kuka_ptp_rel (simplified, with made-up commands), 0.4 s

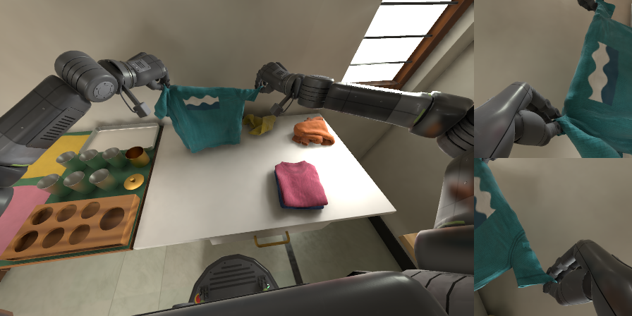R joints 102 54 -101 103 19 -24 62, 634 -173 1105, 69 12 -71, 57 51 65, 0, tips 15 38 125, 22 51 126, 4 51 126, -12 47 121, -28 49 109. L joints 78 45 -59 101 50 -48 -2, 630 153 1136, 69 3 -73, -50 75 -44, 0, tips 16 -41 125, 23 -54 127, 4 -48 125, -12 -47 121, -28 -49 109. Torso joints 295. Base. Head -8 48. Camera 90 -11 1382, 63 -9 -77, -14 -99 1

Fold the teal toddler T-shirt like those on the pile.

R: PTP_REL {A1 -5.11, A2 4.47, A3 1.85, A4 8.72, A5 -5.29, A6 -4.46, A7 1.15}
L: PTP_REL {A1 -6.49, A2 5.04, A3 0.86, A4 10.68, A5 -6.16, A6 -0.79, A7 6.95}
L: GRIP(0.4)
